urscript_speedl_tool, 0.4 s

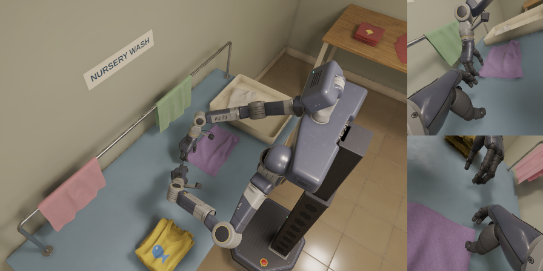R -41 1364 919, 6 100 7, -65 9 -75, 52, tips 15 13 125, 24 80 125, 6 80 125, -10 41 65, -22 39 60. L -58 1325 749, 15 95 27, 9 26 -96, 62, tips 15 -8 124, 24 -85 125, 6 -86 125, -10 -40 66, -21 -39 59. Base. Camera 2218, 2 79 61, 100 -3 0

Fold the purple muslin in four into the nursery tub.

speedl(in_tool([-0.001, 0.001, 0.053, 0.00, 0.00, 0.00]), a=5) # right
rq_move(118) # right
set_thumb([0.000, 0.000, 0.000]) # right
set_index([0.000, 0.000, 0.000]) # right
set_middle([0.000, 0.000, 0.000]) # right
set_ring([0.000, 0.000, 0.000]) # right
set_little([0.000, 0.000, 0.000]) # right
speedl(in_tool([0.000, 0.000, 0.000, 0.00, 0.00, 0.00]), a=5) # left
rq_move(90) # left
set_thumb([0.000, 0.000, 0.000]) # left
set_index([0.000, 0.000, 0.000]) # left
set_middle([0.000, 0.000, 0.000]) # left
set_ring([0.000, 0.000, 0.000]) # left
set_little([0.000, 0.000, 0.000]) # left
set_base([0.000, 0.000, 0.000])
